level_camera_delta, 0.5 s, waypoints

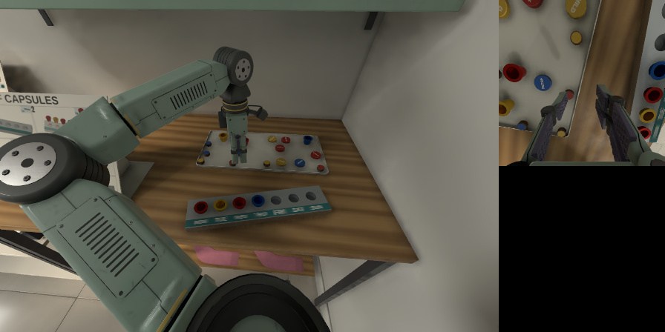R -35 365 433, 0 100 -1, 14 -1 -99, 47. Base. Head 6 45. Camera 1247, 0 70 71, 100 0 0

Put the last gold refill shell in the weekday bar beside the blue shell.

R433509664501500501500
